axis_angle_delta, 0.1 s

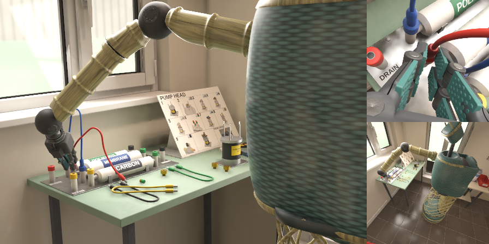R 955 -136 862, 23 -59 -78, -93 -37 0, 13. Base. Camera -200 1024 1316, 49 -85 -19, -87 -50 -2

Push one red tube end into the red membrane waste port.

position: 0.0 0.0 0.3; rotation: -0.90 -0.21 0.38 0.3; gripper: 0.0
base: 0.0 0.0 0.0
